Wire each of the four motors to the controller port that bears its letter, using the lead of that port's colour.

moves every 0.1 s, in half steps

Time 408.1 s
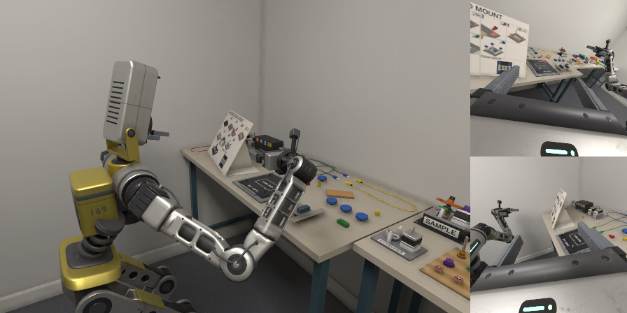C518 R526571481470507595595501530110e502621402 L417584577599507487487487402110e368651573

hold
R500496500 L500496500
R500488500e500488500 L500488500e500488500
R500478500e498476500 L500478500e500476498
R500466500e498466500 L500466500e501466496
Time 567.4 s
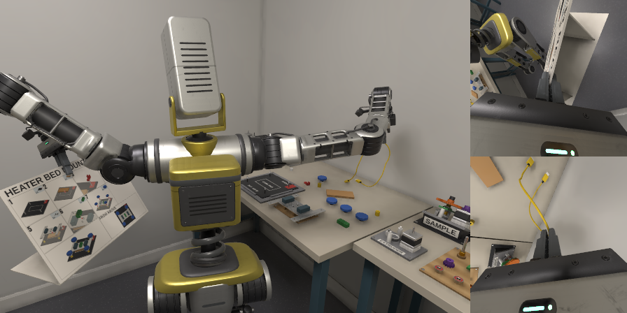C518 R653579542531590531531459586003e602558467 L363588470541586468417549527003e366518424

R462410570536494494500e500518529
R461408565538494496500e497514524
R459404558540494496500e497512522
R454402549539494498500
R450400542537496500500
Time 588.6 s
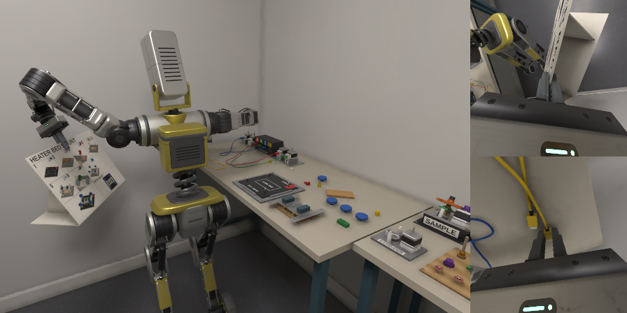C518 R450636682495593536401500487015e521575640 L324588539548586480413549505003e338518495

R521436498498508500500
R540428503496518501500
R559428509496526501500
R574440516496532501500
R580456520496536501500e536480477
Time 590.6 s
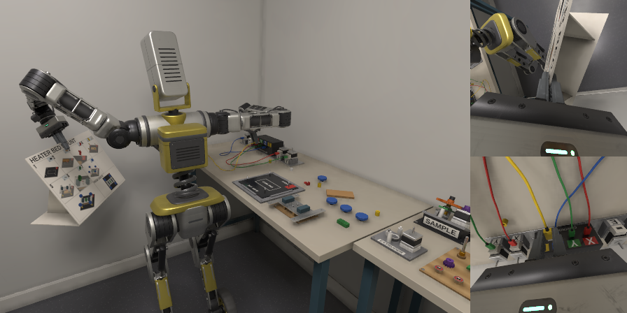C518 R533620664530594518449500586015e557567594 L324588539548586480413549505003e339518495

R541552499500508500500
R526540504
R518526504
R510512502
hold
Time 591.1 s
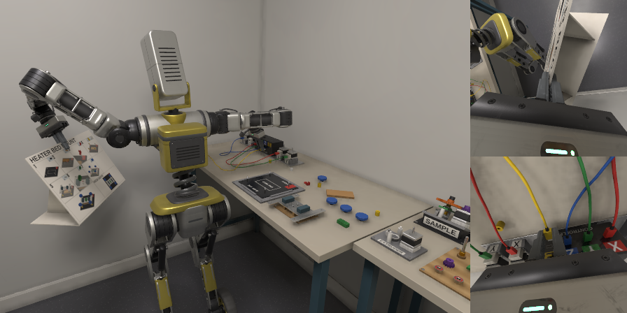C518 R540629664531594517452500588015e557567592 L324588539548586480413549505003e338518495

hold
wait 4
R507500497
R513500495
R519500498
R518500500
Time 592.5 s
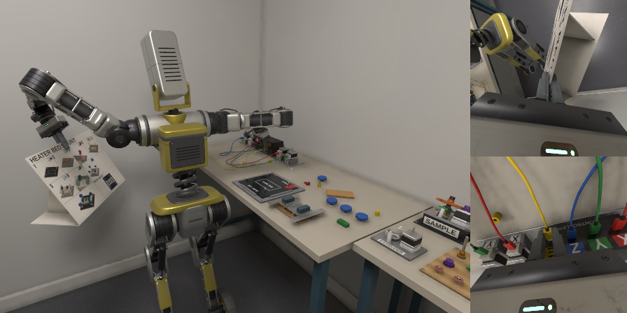C518 R546629665531594517452500588015e558566590 L324588539548586480413549505003e338518495

R507500504502500500500
R509500504
R511498505
hold
R509498504
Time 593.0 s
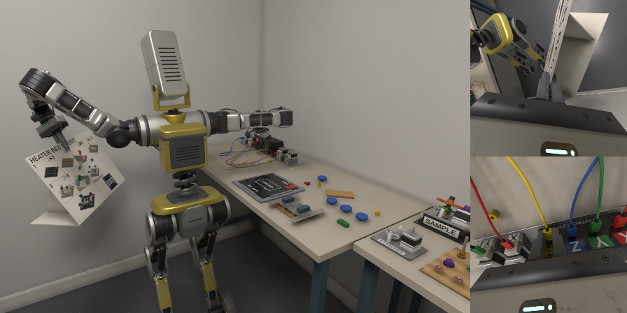C518 R547629665530594517451500587015e558566590 L324588539548586480413549505003e338518495

hold
hold
R509498504
R513498507
R515498507
R517498508
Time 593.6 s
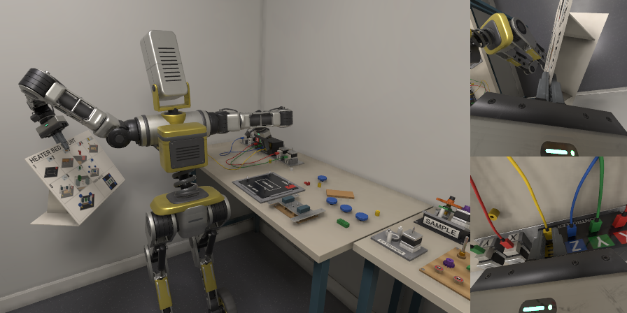C518 R547629666529594517451500587015e558566590 L323588539548586480413549505003e338518495

R517498508503502495500
R516498510
hold
R517498508
hold
hold
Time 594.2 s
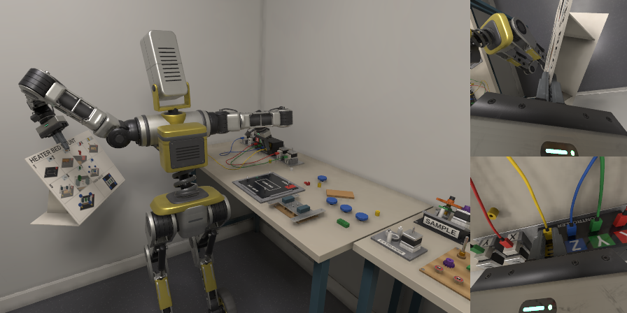C518 R548629666530594516452500587015e557566590 L323588539548586480413549505003e338518495

R517498508
R519498508
R519498508
hold
R517498508
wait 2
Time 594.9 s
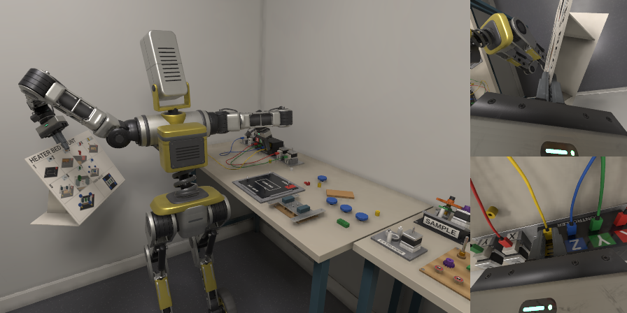C518 R548629666529594516451500587015e557566590 L323588539548586480413549505003e338518495

R509498504
R503500503503500497500
R500500500
R496500499
R496500499500500500500
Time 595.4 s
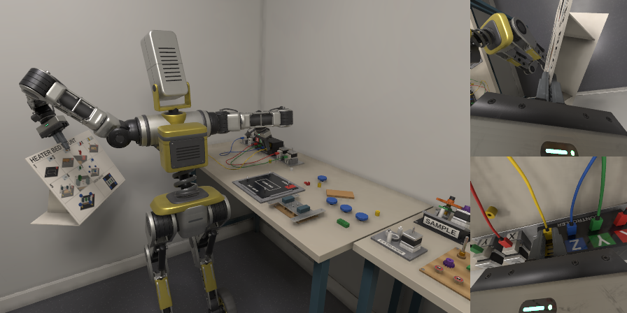C518 R548629666531593517452500587015e558566590 L324588539548586480413549505003e338518495

hold
hold
R496500499500500502515
hold
hold
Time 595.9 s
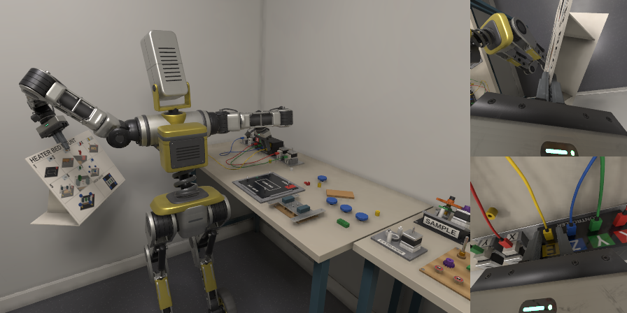C518 R548629666530594517452500587030e558566590 L324588539548586480413549505003e338518495

hold
R497492497e503510497
R493478494e499506494
R486460491e501502494
R478442487
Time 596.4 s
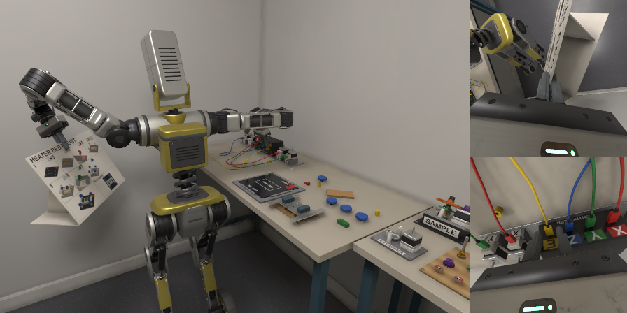C518 R545623665530594517451499587030e558567589 L324588539548586480413549505003e338518495

R461438489500492500504
R440446495500480502500
R426460502499470506500
R423476508501464506500
R424488510501462504500
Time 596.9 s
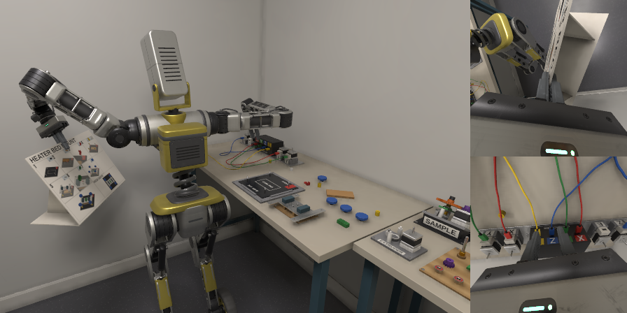C518 R528611665522594524432497574034e557566592 L324588539548586480413549505003e338518495

R422494511501462504500
R422496511499462504500
R420496511500462502500
R420498511500462502500
R420498511500464500500
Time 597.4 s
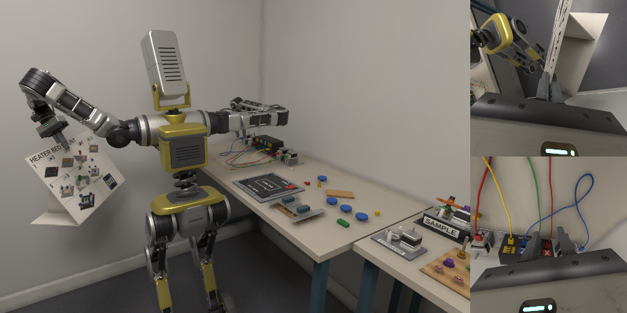C518 R507610668511595530411496545034e554566602 L324588539548586480413549505003e338518495

R418500511502464500500
R418500511502462500500
R420502509500462500500
R420504509502462498500
R420508511502462498500
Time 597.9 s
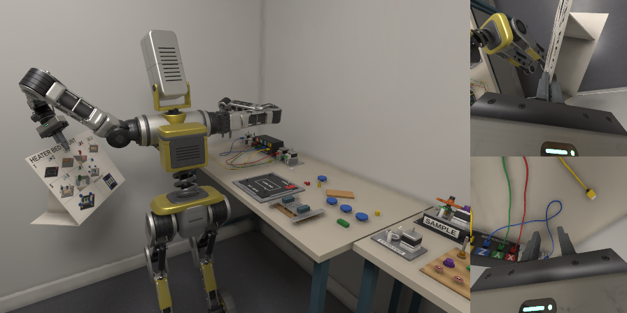C518 R485611670501594533401497512034e548567615 L324588539548586480413549505003e338518495

R420510509502462498500
R422514510504462499500
R424518510506464499500e467498540 Le500500502
R428526509504464499500
R428532509506462499500
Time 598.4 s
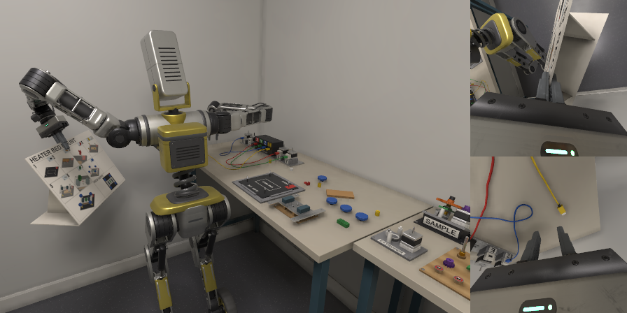C518 R464616673490593535403499477034e538567627 L324588539548586480413549505003e338518495

R437544507504466499500
R454552506504476499500
R472548504504486501500
R487536501502492500500
R496522499
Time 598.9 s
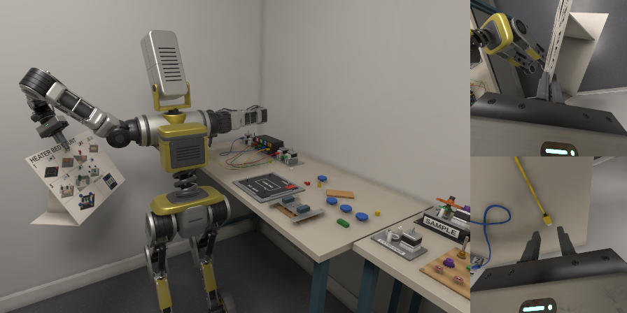C518 R455627674485592536408500461034e532571633 L324588539548586480413549505003e338518495

R500510500
R500502500
hold
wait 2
R500510502500494500494
R501522506500488500500
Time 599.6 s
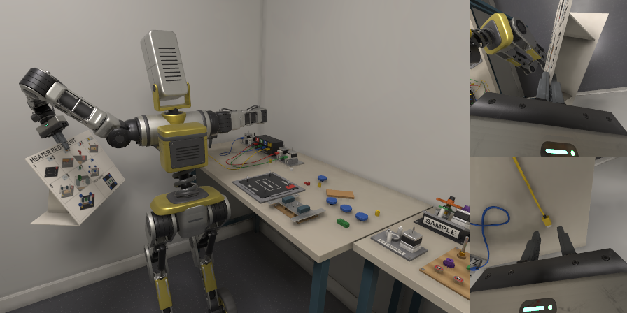C518 R455629674484592536409500459028e532571633 L324588539548586480413549505003e338518495

R500534508500484500500
R499538506500486502500
R499536504500490500500
R502530502500494500500
R500520502
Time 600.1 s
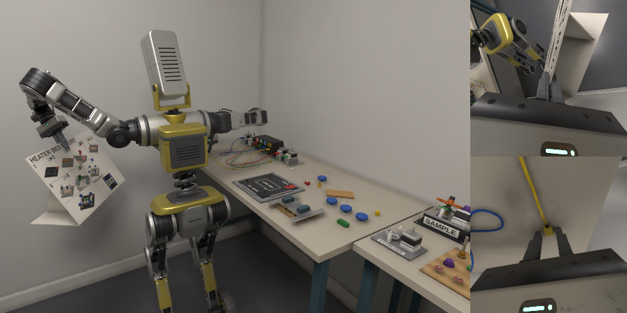C518 R455638676480592534413500450028e532574632 L324588539548586480413549505003e338518495

R500512500
hold
hold
R500500500500500500472
hold
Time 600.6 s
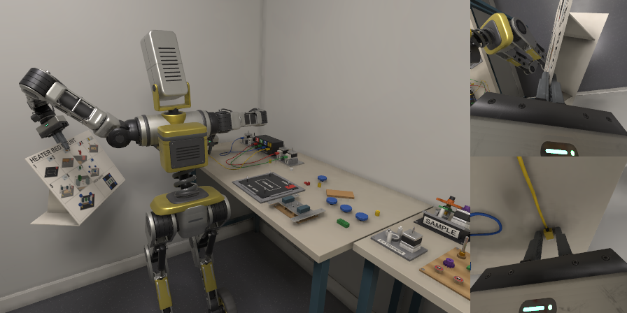C518 R455639676480592534414500450015e532574632 L324588539548586480413549505003e338518495

hold
hold
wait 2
R502482498
R505462497500502500500
R512444501498508500500
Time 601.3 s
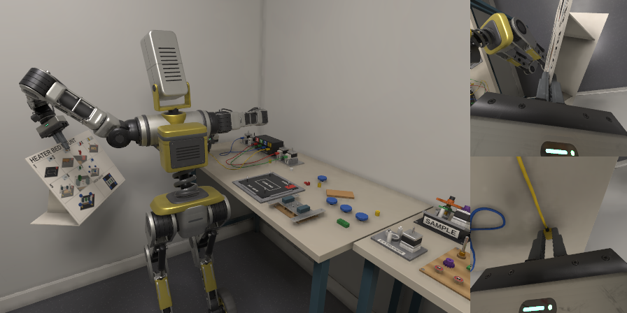C518 R455634675481592534413500451015e533573632 L324588539548586480413549505003e338518495

R521434507496516499500
R530434513494524501500
R535440520492532500500
R538450525492536500500
R539462527494536499500
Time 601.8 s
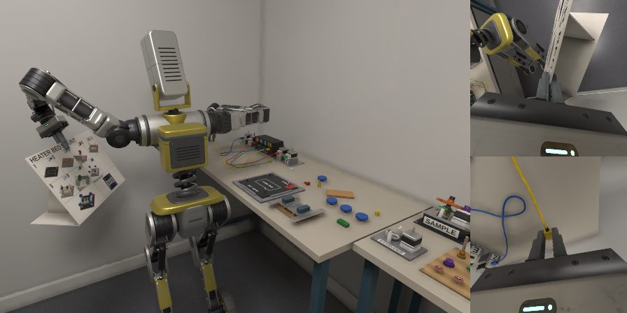C518 R464618680489594532403497475015e535569630 L324588539548586480413549505003e338518495

R539472527494536499500
R539474529494536499500e497488505
R539478529497538497500e494488507
R541482529497538497500e493492505
R541484529497536497500e493494503
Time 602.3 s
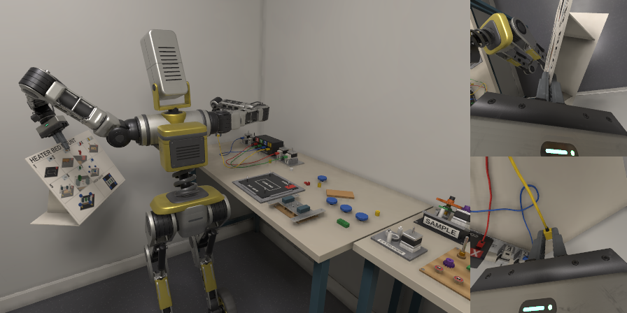C518 R475612688501596529401498510015e534567631 L324588539548586480413549505003e338517495

R541486529498536498500
R543490530501536496500
R547492531501536496500
R547496531501536496500
R547500531501538496500
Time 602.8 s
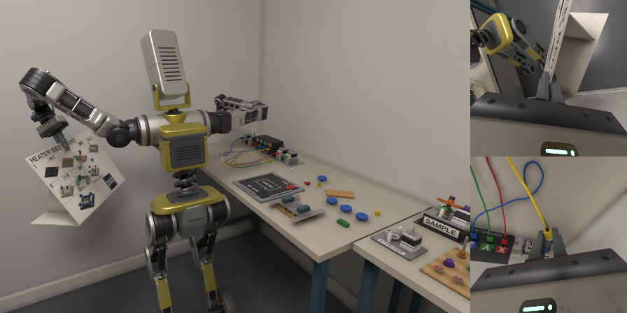C518 R487610696514596526409501543015e532566632 L324588539548586480413549505003e338517495

R545502530503538497500
R543504530503536497500
R541508527503536497500
R541512527505536495500
R539516527505536495500
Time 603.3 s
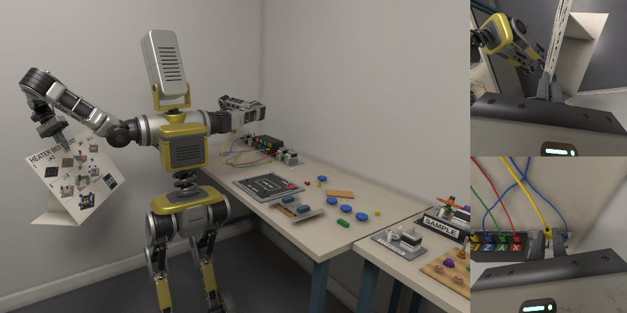C518 R498612704525594522429502571015e530566635 L324588539548586480413549505003e338517495

R538522525507534495500
R545538528507534495500
R550552532507532497500
R545556528504522499500
R534552522504510499500
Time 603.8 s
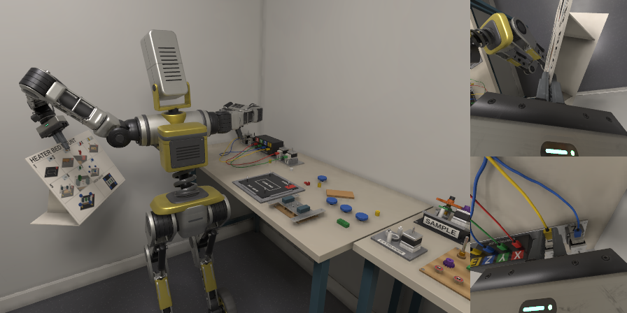C518 R510624711533592519451500587015e526570637 L324588539548586480413549505003e338517495

R524540513502504498500
R516526510
R507512506
R502504500
hold
hold
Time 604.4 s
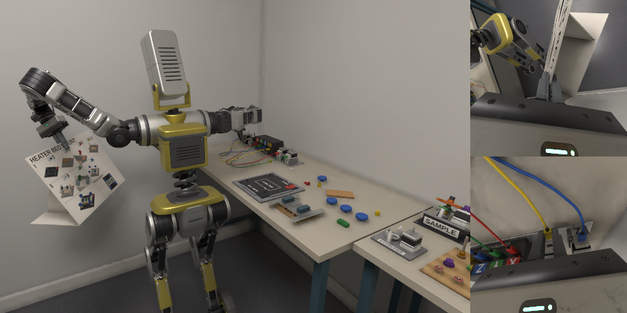C518 R513629713534592519451500587015e525572637 L324588539548586480413549505003e338517495

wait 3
R506500499
R513498497500500502500
R517498498
R518500502500498502500
R515500505
